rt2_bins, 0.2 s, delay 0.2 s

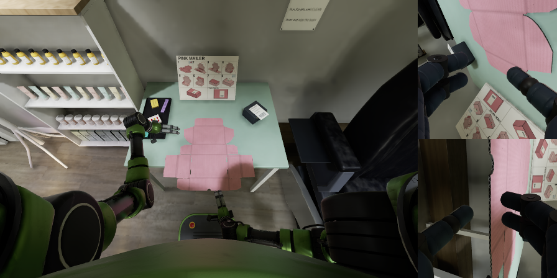R 277 -49 9, 91 20 -37, 36 8 93, 28, tips 0 -23 146, 12 22 147, -12 22 147. L 600 194 150, 15 -83 -53, 33 55 -77, 39, tips 0 29 145, 12 -27 146, -12 -27 146. Base. Head 0 60. Camera 100 0 936, 50 0 -87, 0 -100 0

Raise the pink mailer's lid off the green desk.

0 133 128 128 128 128 128 228 128 130 128 128 126 128 128 126 128 129 127 119 123 123 127 175 128 128 128 128 128 128 128 128 128 128 128 128 128 128
